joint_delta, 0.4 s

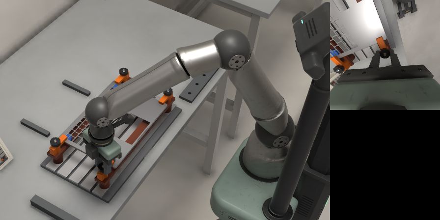R joints -44 24 3 96 -1 60 153, 399 374 100, 0 0 -100, -96 27 0, 28. Torso joints 447. Base. Camera -190 1128 1349, 32 -60 -73, -85 -52 5

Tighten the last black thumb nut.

R494500492501504498536494 B500500500
